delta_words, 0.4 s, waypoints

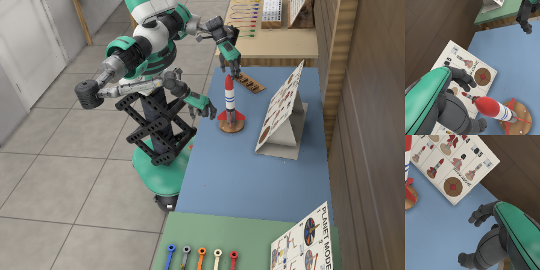R -96 945 1168, 0 100 0, 100 0 -9, 59, tips 15 10 125, 23 83 126, 7 84 126, -10 40 66, -21 39 60. L 30 886 1387, -2 100 -2, -58 0 81, 59, tips 15 -10 124, 24 -84 125, 6 -84 125, -10 -40 66, -21 -39 59. Base. Camera 1193, -7 67 74, 99 10 0

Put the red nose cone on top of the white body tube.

R right 0 open 1t500500500i500500500m500500500r500500500l500500500 L right 20 up 34 away 58 tipaway 0t500500500i500500500m500500500l500500500 B500500500
